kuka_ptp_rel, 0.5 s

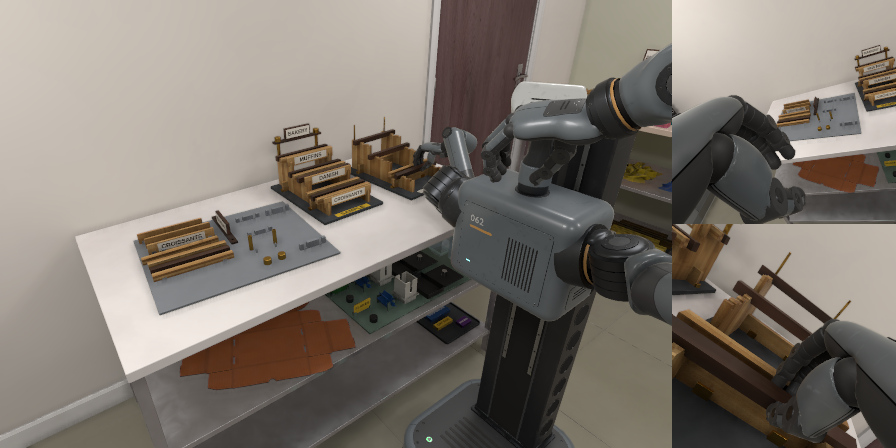R joints -46 16 122 83 67 -71 -32, -353 -705 75, 9 -41 -91, 7 -91 41, 13, tips 16 32 123, 25 61 124, 6 61 124, -14 61 121. L joints 81 76 -5 104 142 -94 19, 344 138 497, -20 -34 -92, -38 89 -25, 29, tips 17 -24 123, 26 -70 125, 6 -70 124, -15 -70 121. Torso joints 509. Base. Camera 878 453 728, -50 -72 -48, -81 59 -3

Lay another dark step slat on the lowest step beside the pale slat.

R: PTP_REL {A1 -0.12, A2 -0.04, A3 0.09, A4 0.15, A5 0.07, A6 -0.16, A7 0.12}
R: GRIP(16.9)
R: SET_thumb({thumb_x -0.5, thumb_y -6.4, thumb_z 1.6})
R: SET_index({index_x 0.2, index_y 5.1, index_z 1.2})
R: SET_middle({middle_x 0.0, middle_y 2.9, middle_z 0.1})
R: SET_ring({ring_x -0.1, ring_y 2.7, ring_z 0.2})
L: GRIP(29.1)
